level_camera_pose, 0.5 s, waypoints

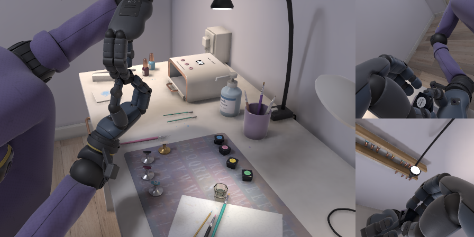R -96 281 572, 0 -100 1, 71 1 70, 17, tips 17 24 105, 26 57 106, 7 57 106. L -97 245 571, 0 100 1, 17 -1 99, 33, tips 17 -16 106, 26 -64 107, 7 -64 107. Camera 576, 0 53 85, 100 -1 0
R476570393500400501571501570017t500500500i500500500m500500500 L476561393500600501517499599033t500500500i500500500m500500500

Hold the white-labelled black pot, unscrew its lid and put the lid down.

R476570393500400501571500570002t501517494i500488496m500494498 L475561393500600500589500546033t500501500
